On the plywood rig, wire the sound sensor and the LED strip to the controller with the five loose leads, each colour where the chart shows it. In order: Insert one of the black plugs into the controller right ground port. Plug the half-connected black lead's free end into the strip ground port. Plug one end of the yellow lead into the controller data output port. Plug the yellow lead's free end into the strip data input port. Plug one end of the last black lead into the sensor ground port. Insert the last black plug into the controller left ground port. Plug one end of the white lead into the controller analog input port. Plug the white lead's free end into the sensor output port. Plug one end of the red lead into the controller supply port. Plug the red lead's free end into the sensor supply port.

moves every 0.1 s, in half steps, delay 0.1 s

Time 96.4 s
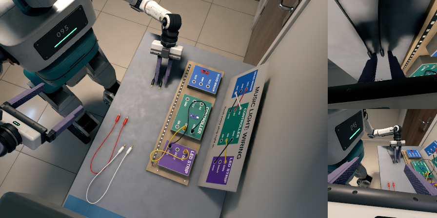C570 R424681326543549576586504449128e339699279 L498765379484580442596500473030e473744475

L500510500
L500504500
L500502500500500500470
hold
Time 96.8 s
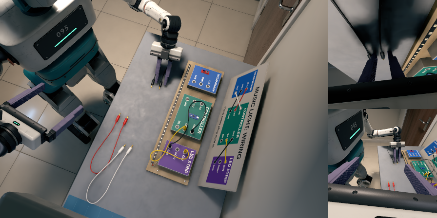C570 R423681326543549576586504449128e339699279 L498767379484580442596500473030e472744476

hold
hold
hold
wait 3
L500488500
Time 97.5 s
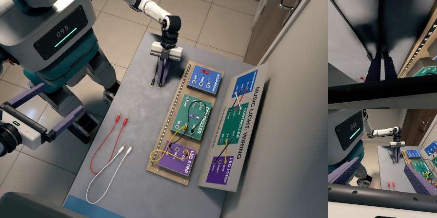C570 R423681326543549576586504449128e339699279 L498767379484580442596500473010e472744476

L503472500501500499500
L513452499499508487500
L520438498495520474500e533482494
L526440498494532462500e533478497
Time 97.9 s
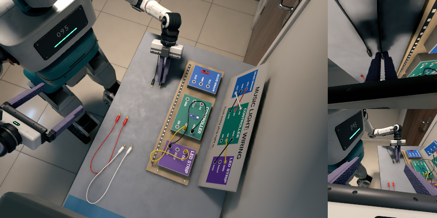C570 R423681326543549576586504449128e339699279 L499761379486580442596496471010e475742475

L531448498494538453500e532474505
L535454497494540450500e529474508
L540456496496540449500
L543460496497538448500
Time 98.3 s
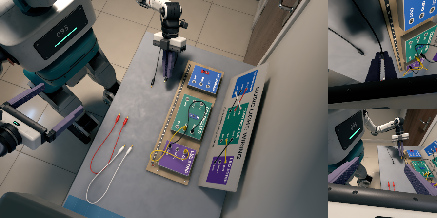C570 R423681326543549576586504449128e339699279 L506749378497581441577464448010e483737475

L543462496500538448500
L543466496502540446500
L544470497503538448500
L544472494506538448500
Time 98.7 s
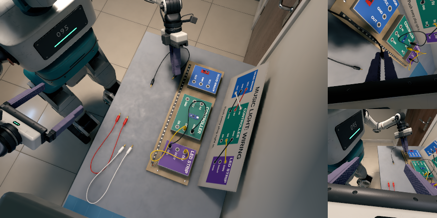C570 R423681326543549576586504449128e339698279 L515740377512579439538440430010e488730477

L544476494507538446500
L543482496510538447500
L540486496513536447500
L538490494513534447500
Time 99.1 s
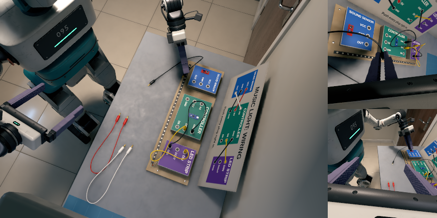C570 R423681326543549576586504449128e339698279 L525735376525575438491438422010e492724480

L536496494513534447500
L533502497517534445500
L530506497520534445500
L526512495521532447500
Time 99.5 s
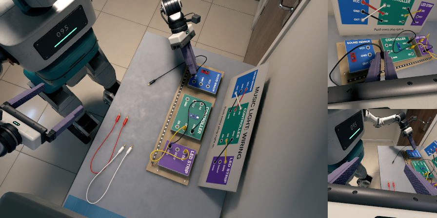C570 R423681326543549576586504449128e339698279 L533734375539568438448460424010e492720483

L523520495521530450500
L527540497517522462500
L530556499511514476500
L520552501505506487500
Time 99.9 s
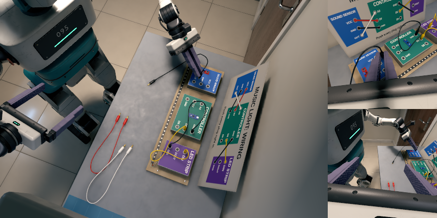C570 R423681326543549576586504449128e339698279 L539739374549562438424495435010e491719486

L507536502502502496500
L500518500
hold
L500502500
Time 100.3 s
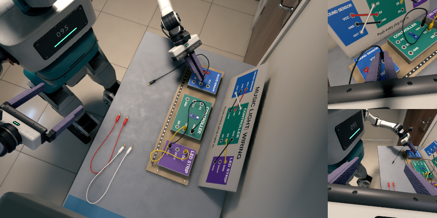C570 R423681326543549576586504449128e339698279 L541747374550560438422500438010e489721487

hold
hold
L500506500
L503512500
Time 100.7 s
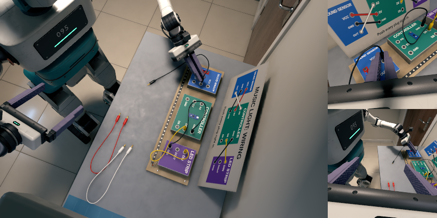C570 R423681326543549576586504449128e339698279 L541748374550560438422500437010e489721487

L501516501
L500516500
L500516500501498501500
L500516503
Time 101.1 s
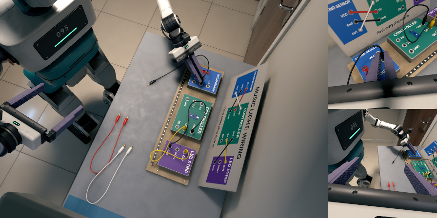C570 R423681326543549576586504449128e339698279 L541750374550560438422500437010e488722487

L500516503
hold
hold
L500522503504500504500
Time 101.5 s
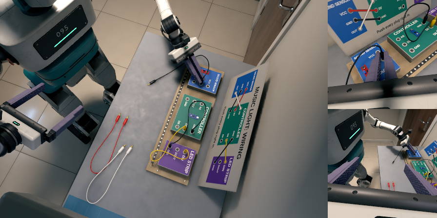C570 R423681326543549576586504449128e339698279 L541752374551560438422500437010e487723487

L498536504
L498544504507500504500
L498546504
L497540506
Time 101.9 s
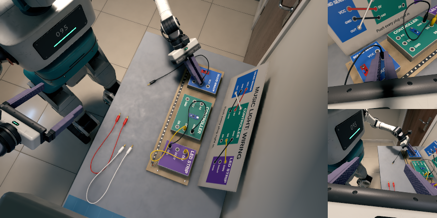C570 R423681326543549576586504449128e339698279 L541753373551559437422500437010e487724487

hold
L498528504507500507500
L500518503505500506500
L500516503
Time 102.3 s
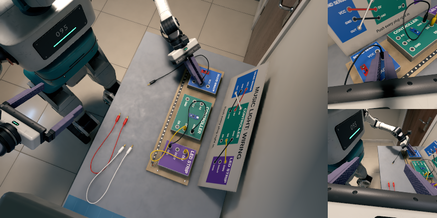C570 R423681326543549576586504449128e339699279 L541753374551559437422501437010e486724488

hold
hold
L501506501503498503500
L501498501
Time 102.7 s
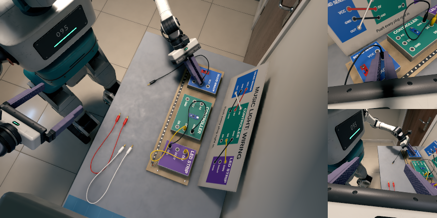C570 R423681326543549576586504449128e339698279 L541753373551559437422500438010e487724487

L501496501501500501500
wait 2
L501498501
L501500501500500500513
hold
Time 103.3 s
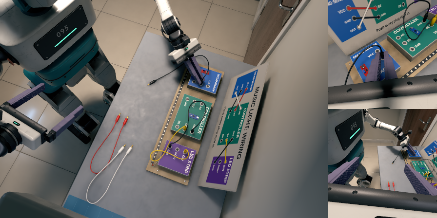C570 R424681326543549576586504449128e339698279 L541753373550560438422500437010e487723487

hold
hold
hold
hold
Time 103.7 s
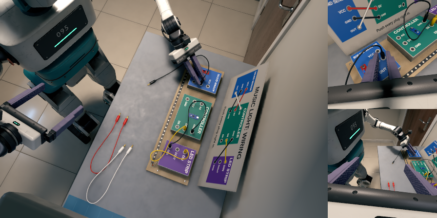C570 R424681326543549576586504449128e339698279 L542753374550560438422500438023e487723487

hold
hold
hold
L496488504
L490474512
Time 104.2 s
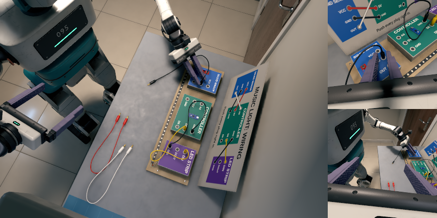C570 R424681326543549576586504449128e339698279 L541753374550560438422500437023e487723487

L478456521506504500500
L467444523511512500507
L460450516521528502500
L459466509530544505500
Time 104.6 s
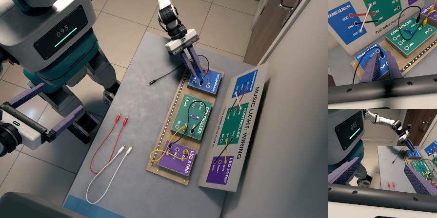C570 R423681326543549576586504449128e339698279 L536743378546564438418504443023e489715492

L459478503531552507500
L456486500528556507500
L452494496524558508500
L451500494518558508500
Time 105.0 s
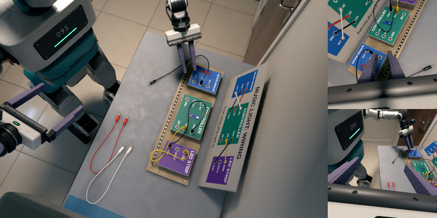C570 R423681326543549576586504449128e339698279 L526738379519579442402509481030e496705490

L451506491514560506500
L449510493510562507500
L448516491504560510500
L449522493500560511500
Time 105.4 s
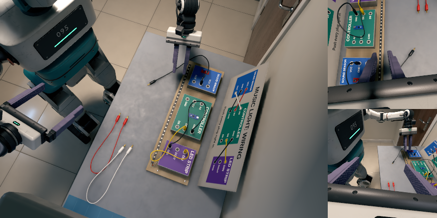C570 R423681326543549576586504449128e339698279 L515740377489584448404504527030e500709481

L449526496497560511500
L449530498493558513500
L449532501485556514500
L447538505483554514500
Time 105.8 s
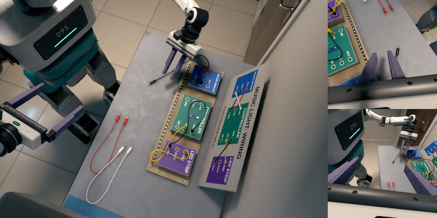C570 R423681326543549576586504449128e339698279 L504746377459580456425498567030e502714472

L446544513486540511500
L446548518491524508500
L458538520
L476524515
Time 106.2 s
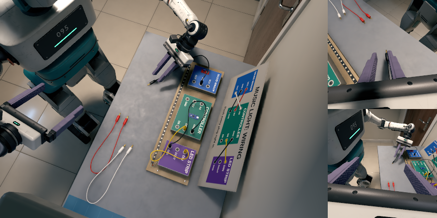C570 R423681326543549576586504449128e339698279 L492755380442572463446499584030e499720471

L490512507500500500500
hold
hold
hold
L499510499
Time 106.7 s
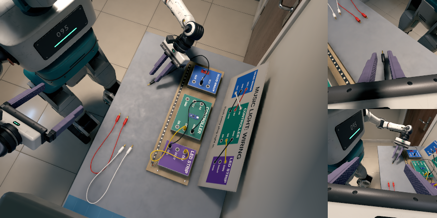C570 R424681326543549576586504449128e339698279 L490758381442572462446500584030e497721474

L494518497500502500500
L494522497
L497522497
L497522497
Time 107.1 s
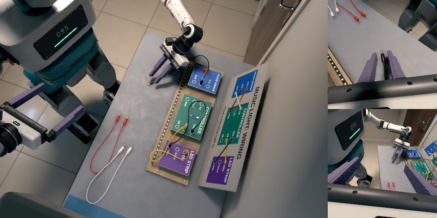C570 R423681326543549576586504449128e339698279 L489761381441572463446500584030e497722473

L497522497
L499520499
L500516500
L500510500
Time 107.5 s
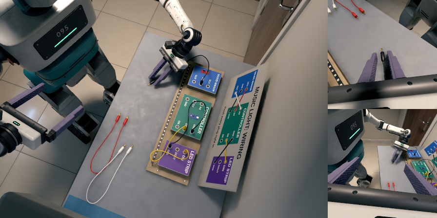C570 R423681326543549576586504449128e339698279 L489766380441572463446500584030e496724473

hold
hold
L499502501500500500470
hold
hold
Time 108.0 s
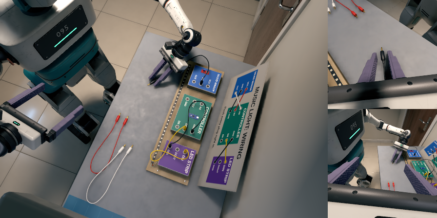C570 R423681326543549576586504449128e339698279 L489767380441572463446500584030e496724473

hold
hold
hold
hold
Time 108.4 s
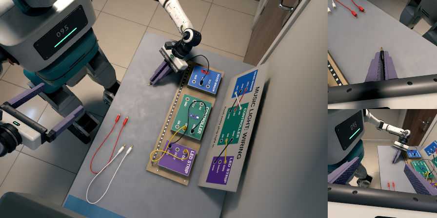C570 R423681326543549576586504449128e339698279 L489767380441572462446500584010e496724473

hold
L500490500
L501474499500502497500
L509450495495506489500
L516434491488510478500
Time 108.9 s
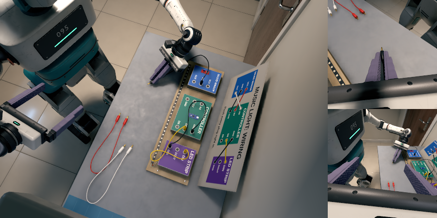C570 R424681326543549576586504449128e339698279 L489763380442573463447502585010e496723473

L523434487481516465500e513480499
L527440485477522455500
L532446481477526453500
L535450478479528451500
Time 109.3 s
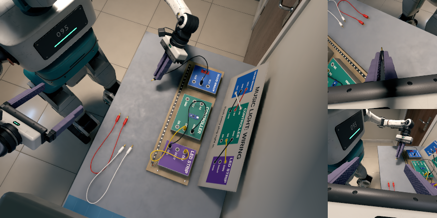C570 R423681326543549576586504449128e339698279 L494749377459581458464528589010e499718473

L539454477482528449500
L540458476485526449500
L540466476486528447500
L542472474489528447500
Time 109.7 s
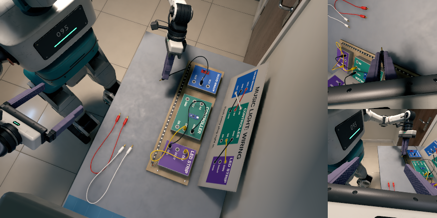C570 R423681326543549576586504449128e339698279 L503739372483587453498547588010e503714470

L542476474492528447500
L540480473493528446500
L539488474496528446500
L539494474499528446500
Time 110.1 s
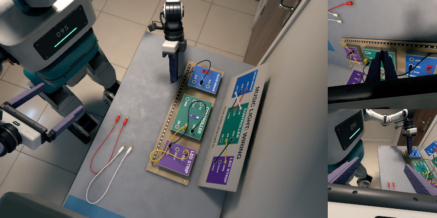C570 R423681326543549576586504449128e339698279 L512734366508585448537545581010e505712467

L536500474502526446500
L532506475503524445500
L527514480505524444500
L526524481507524446500
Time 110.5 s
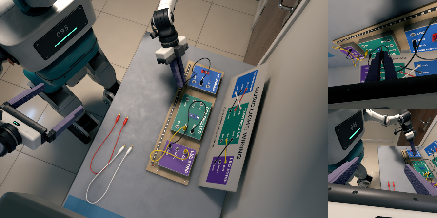C570 R423681326543549576586504449128e339698279 L519734360532578446568522571010e506711465

L527542482507516461500
L529558484504508477500
L519552491502504490500
L507534496
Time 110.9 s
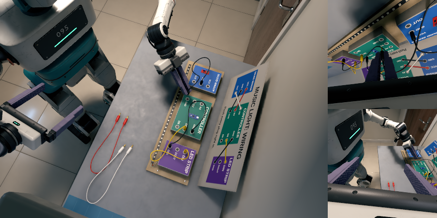C570 R424681326543549576586504449128e339698279 L525744356545570444578500563010e504715466

L503516500
L500506500
hold
hold
L500506500
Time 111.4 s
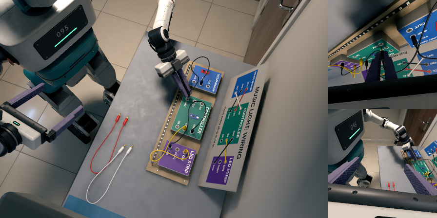C570 R423681326543549576586504449128e339698279 L526748356545570444578500563010e503717467

L499512499
L499516499e493514501
L499518501
L500516503
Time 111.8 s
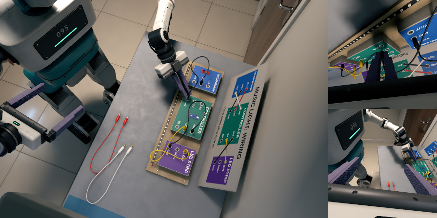C570 R423681326543549576586504449128e339698279 L525750356545570444578500563010e502718467

L500514503
L499512501
hold
hold
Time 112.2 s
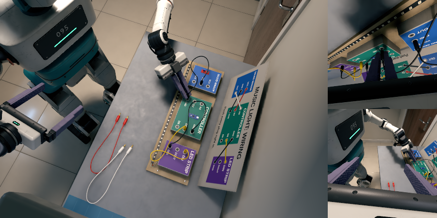C570 R423681326543549576586504449128e339698279 L525751356546569443578500563010e501719468

L499524501504500504500
L497536503505500506500
L496538504
L497544506507500507500
